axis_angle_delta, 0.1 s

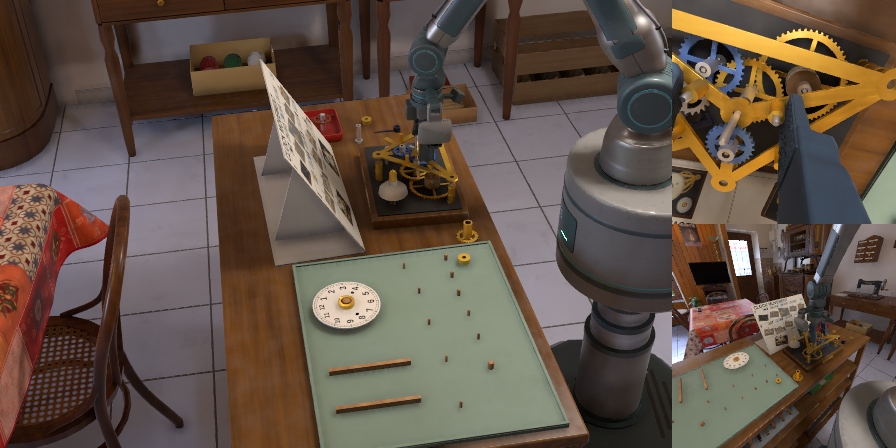R 464 -96 114, 0 -1 -100, -12 99 -1, 73. Base. Camera 555 1607 1242, 5 -79 -61, -100 -3 -5

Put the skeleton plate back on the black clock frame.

position: 0.0 0.1 -0.9; rotation: -0.90 -0.43 0.02 0.6; gripper: 6.4
base: 0.0 0.0 0.0
